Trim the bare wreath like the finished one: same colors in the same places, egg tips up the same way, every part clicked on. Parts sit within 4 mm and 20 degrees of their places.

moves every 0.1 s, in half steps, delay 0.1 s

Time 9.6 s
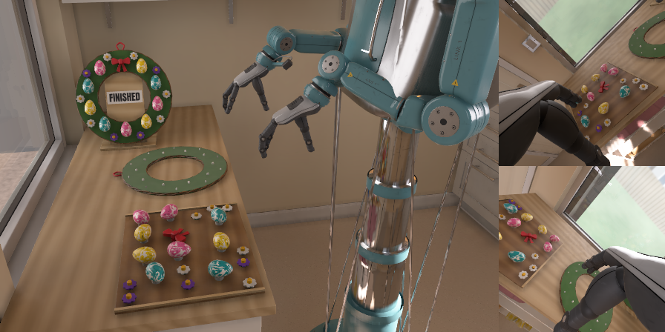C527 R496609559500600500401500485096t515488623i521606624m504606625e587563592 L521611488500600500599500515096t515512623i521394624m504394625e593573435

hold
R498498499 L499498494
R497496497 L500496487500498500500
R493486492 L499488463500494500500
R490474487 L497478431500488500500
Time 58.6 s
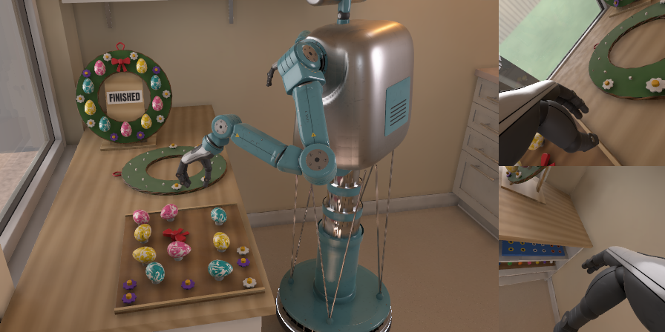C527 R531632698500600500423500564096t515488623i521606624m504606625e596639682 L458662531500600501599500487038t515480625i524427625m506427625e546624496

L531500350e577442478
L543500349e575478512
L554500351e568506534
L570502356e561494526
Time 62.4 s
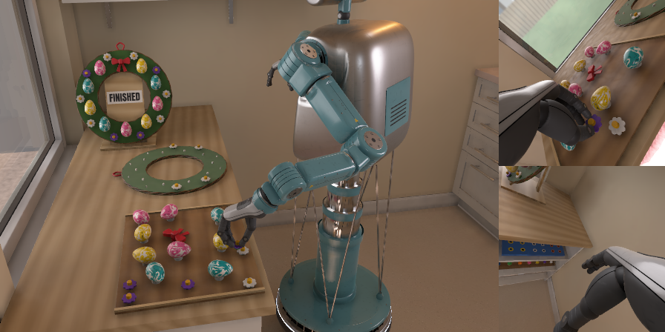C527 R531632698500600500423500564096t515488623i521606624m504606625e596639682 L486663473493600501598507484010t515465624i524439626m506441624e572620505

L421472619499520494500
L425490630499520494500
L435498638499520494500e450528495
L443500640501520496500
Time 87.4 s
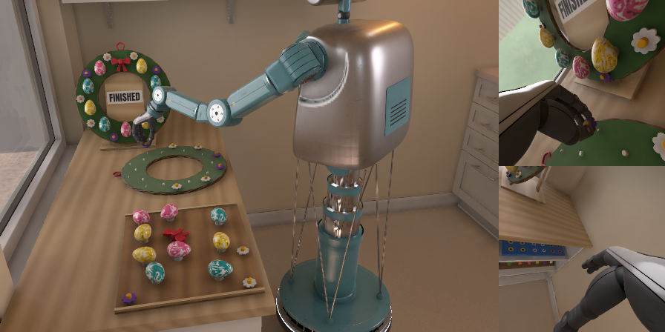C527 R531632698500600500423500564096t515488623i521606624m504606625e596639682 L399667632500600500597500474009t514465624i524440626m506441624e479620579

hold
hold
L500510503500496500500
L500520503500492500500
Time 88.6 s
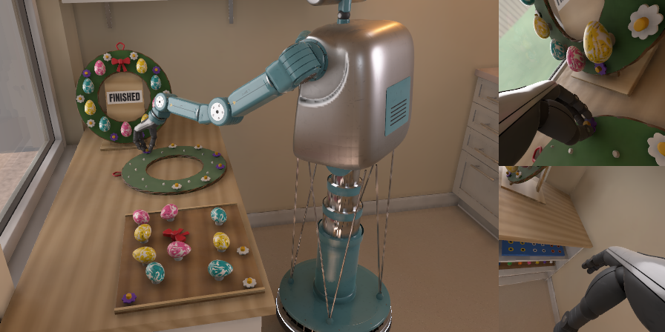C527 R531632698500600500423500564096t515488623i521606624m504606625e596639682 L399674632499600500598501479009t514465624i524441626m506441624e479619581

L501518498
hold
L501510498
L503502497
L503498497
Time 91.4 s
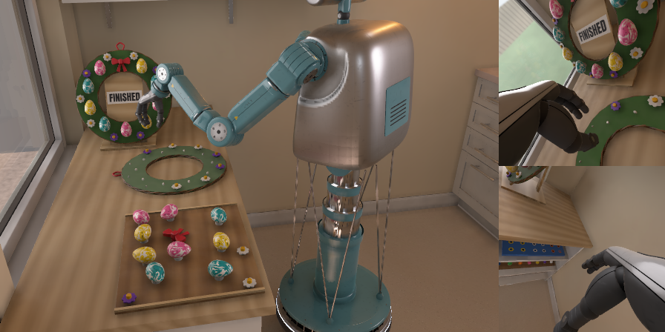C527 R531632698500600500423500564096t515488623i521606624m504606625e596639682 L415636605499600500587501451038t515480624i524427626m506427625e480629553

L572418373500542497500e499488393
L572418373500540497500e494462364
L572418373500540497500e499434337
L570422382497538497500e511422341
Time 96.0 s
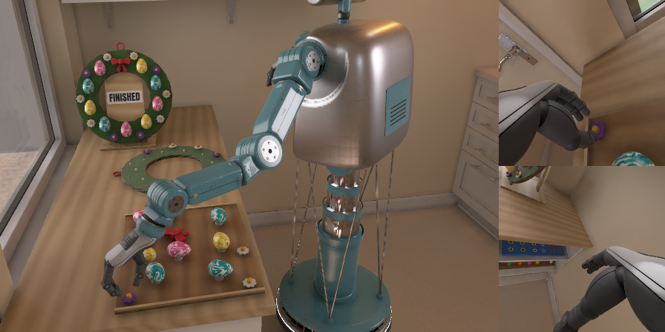C527 R531632698500600500423500564096t515488623i521606624m504606625e596639682 L429672434494600495578507562025t515474624i524434626m506433625e504620498

L502526501t500496500i500506500m500505500
L500512500t500496500i500507500m500505500
Lt500496500i500507500m500505500
Lt500496500i500507499m500505500
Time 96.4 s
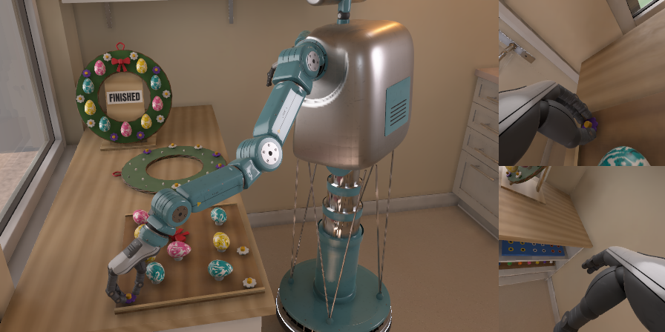C527 R531632698500600500423500564096t515488623i521606624m504606625e596639682 L429675434494600495578508562014t515470624i524442626m506439625e504620498

Lt500495500i499501499m500505500
L500504500t499500500m500505500
L500506500m500505500
Lt500501500m500505500
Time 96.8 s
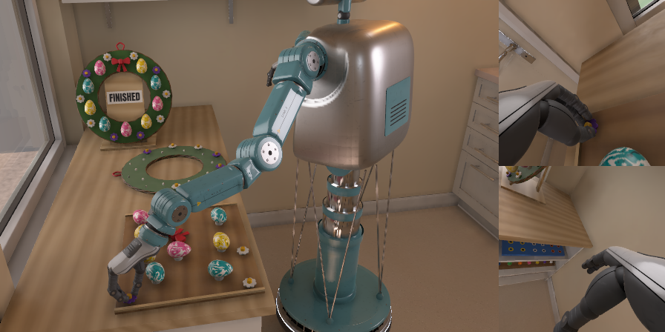C527 R531632698500600500423500564096t515488623i521606624m504606625e596639682 L429675434493600494578509562009t515468625i524443625m506445625e504620498

L503508500500500500500t500496499m500500499
L503508500t501491498i500502499m500501499
Lt501489497i500503499
Lt501491498m500503499
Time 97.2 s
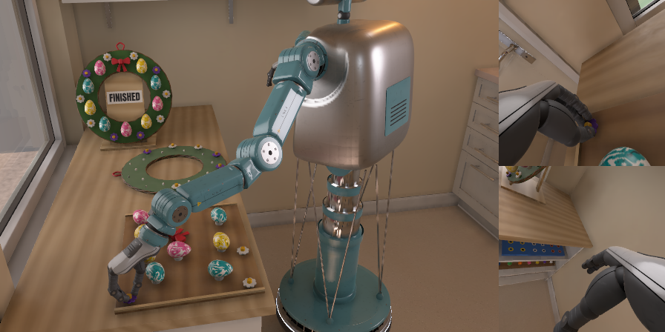C527 R531632698500600500423500564096t515488623i521606624m504606625e596639682 L429675434493600494578509562007t515466624i523444625m506444625e504620498

L500504500
L500490503
L499472507
L497448526500504500500i499502500
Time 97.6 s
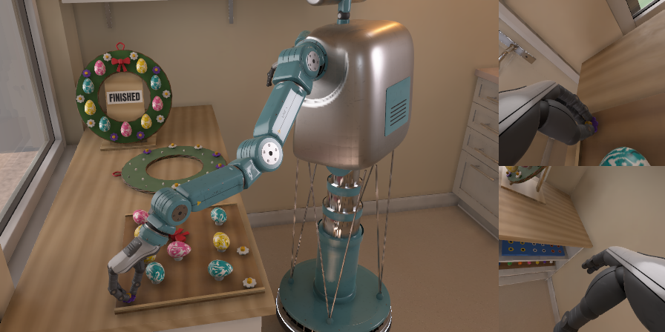C527 R531632698500600500423500564096t515488623i521606624m504606625e596639682 L429671435494600494578509561004t516464624i524445625m507445625e505621498

L494432552501510498500m499504498
L488436588504516495500
L484450618504522495500i500503499
L481472637504526495500
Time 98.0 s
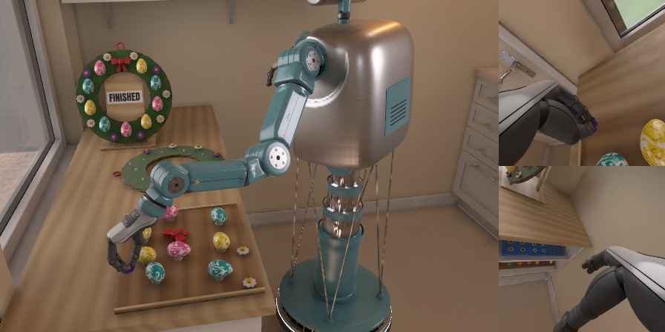C527 R531632698500600500423500564096t515488623i521606624m504606625e596639682 L426660451495600496584506553003t516464624i523445625m506446625e511626501

L482490643505528494500
L481498644505528494500
L480500646504526495500
L481502647504526495500
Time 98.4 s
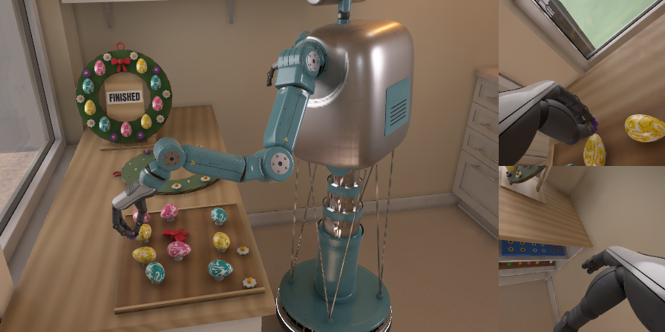C527 R531632698500600500423500564096t515488623i521606624m504606625e596639682 L423659480498600498593502537003t516464624i524446625m506446625e513632507

L481502647504528495500
L481500647503528497500t499494498m500503499
L481500647501528498500
L482500645502528501500
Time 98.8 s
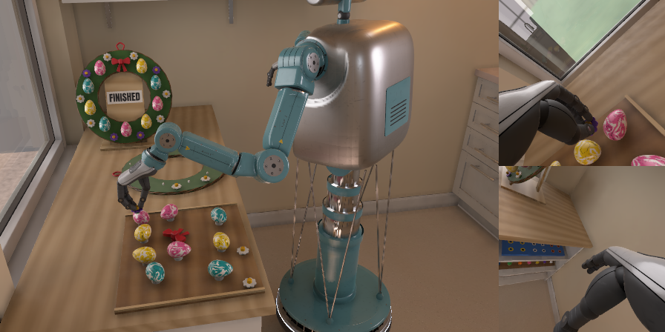C527 R531632698500600500423500564096t515488623i521606624m504606625e596639682 L419659510500600499598500518003t516464624i524446625m506445625e510636514

L481500644503526500500
L481502644503526500500
L482502643501526498500
L485500640500526500500
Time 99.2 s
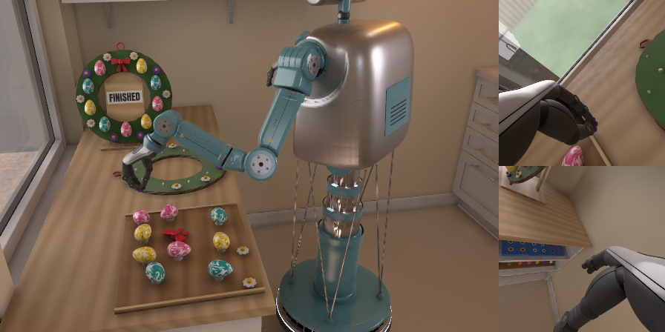C527 R531632698500600500423500564096t515488623i521606624m504606625e596639682 L415659540500600499600500499003t515464624i524446625m506445625e503638522

L484502631502524501500
L487516605502520501500
L492528573503514500500
L495534537500508500500
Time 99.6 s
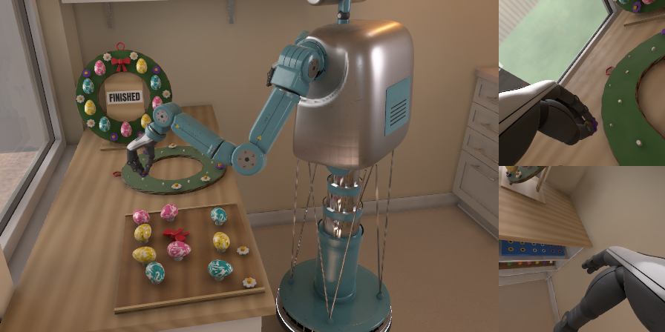C527 R531632698500600500423500564096t515488623i521606624m504606625e596639682 L412662562500600500599500485003t515464624i524446625m506445625e498638531

L499532514
L500522503
hold
hold
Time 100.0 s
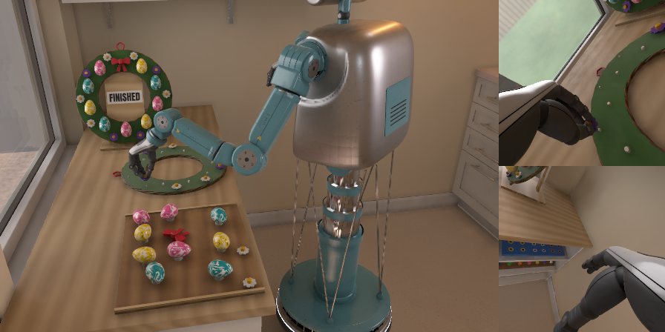C527 R531632698500600500423500564096t515488623i521606624m504606625e596639682 L411666564500600499599500484003t515464624i524446625m506445625e498639532

hold
L500510500500508500500
L500520500502514501500
L500524500501512498500
L500522500500508500500
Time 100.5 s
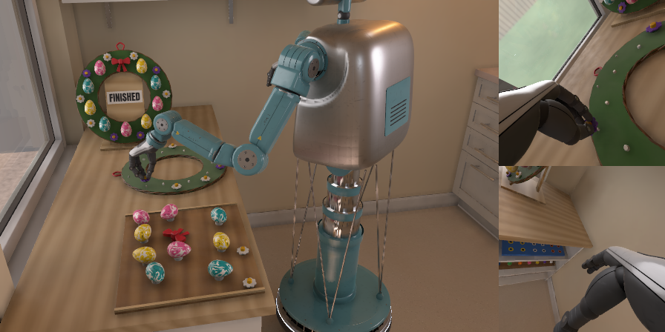C527 R531632698500600500423500564096t515488623i521606624m504606625e596639682 L411669565500600500598500478003t515464624i524446625m506445625e499639531

L499518502500504500500
L500514500t499495499i499503499
L500512500
L500514500
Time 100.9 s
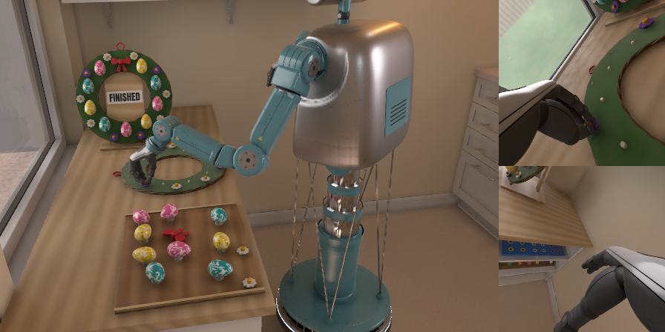C527 R531632698500600500423500564096t515488623i521606624m504606625e596639682 L411672565500600500597500475003t515464624i523446625m506446625e500639530

L500516500
L500518500
L500518500
hold
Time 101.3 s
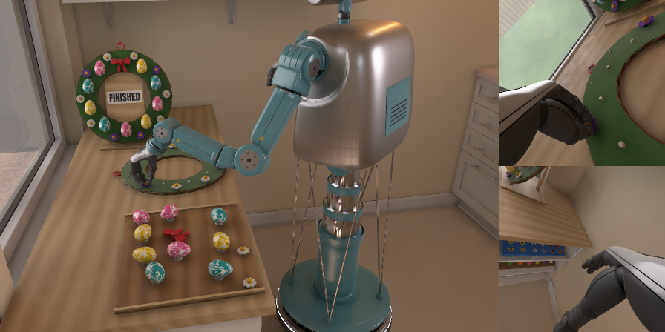C527 R531632698500600500423500564096t515488623i521606624m504606625e596639682 L411673565499600500597501475003t515464624i523447624m506446625e500639531

L501510498
L503504497
L501498498
L501496498
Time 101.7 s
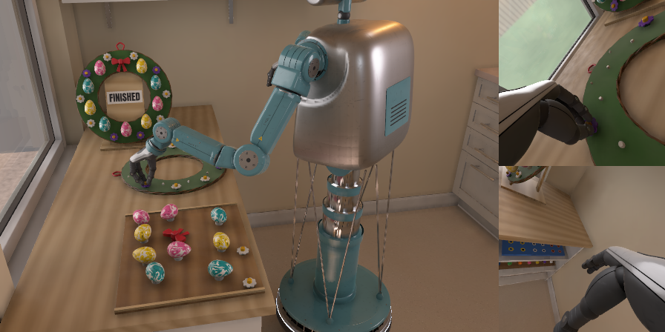C527 R531632698500600500423500564096t515488623i521606624m504606625e596639682 L411673565500600500597500475003t515464624i523446625m506446625e500639531

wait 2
L501500498t500496499
Lt500499500i500501500m500501500
Lt500501500i500499500m500499500
L500498500t500501500i500499500m500499500
L501486498t500502500i500498500m500498500
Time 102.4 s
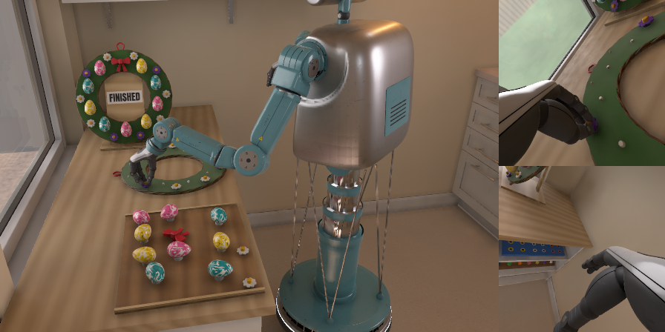C527 R531632698500600500423500564096t515488623i521606624m504606625e596639682 L411673565500600500597500476005t515464624i524445625m506444626e500639531

L504470495500498500500t500503500i500498500m500498500
L519452480500488500500t500506500i500494500m500493500
L537446461500478500500t500511500i500488500m500488499
L563458432500462500500t500513500i500485500m500486499
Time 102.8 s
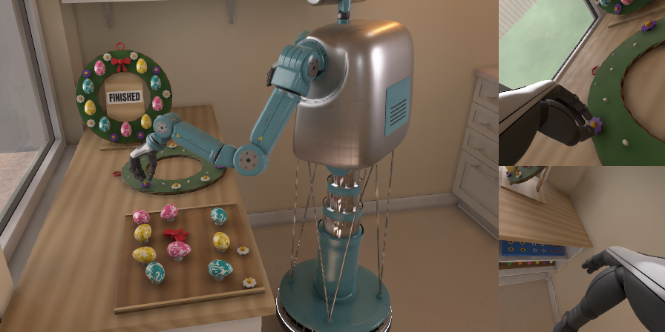C527 R531632698500600500423500564096t515488623i521606624m504606625e596639682 L414666562500600500598500481014t515469624i524440625m506439626e502639528

L582478409500450500500t500509500
L594492394500442500500
L600498390498440499500
L601502389500438497500
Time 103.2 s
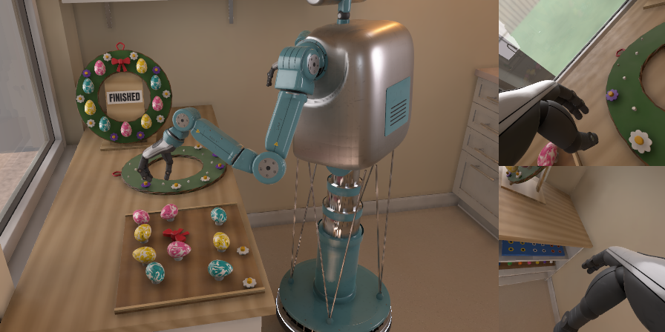C527 R531632698500600500423500564096t515488623i521606624m504606625e596639682 L431661543499600500599501516037t515479624i524427625m506427625e520644523

L602502387500438497500
L602502387498438499500e594492476
L602502387498438499500e594470442
L602502387498438499500e591448422
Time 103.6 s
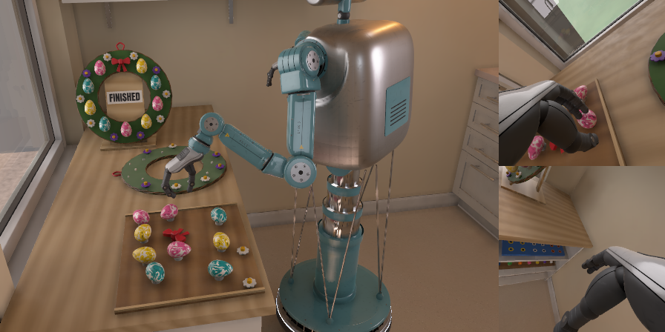C527 R531632698500600500423500564096t515488623i521606624m504606625e596639682 L452661520499600500582500557037t515480624i524427625m506427625e540642518

L602502387498438499500e589436423
L601500389498440499500e585426430
L598500389500440500500e581424445
L595500392500440500500e570442474
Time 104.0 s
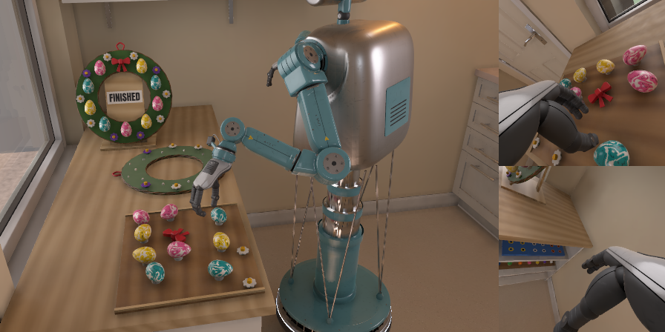C527 R531632698500600500423500564096t515488623i521606624m504606625e596639682 L476661494499600500546500589038t515480624i524427625m506427625e559628504

L590500398501444498500e559470504
L573502420500456497500e541490516
L551506444498468499500e526496513
L528512469498482499500
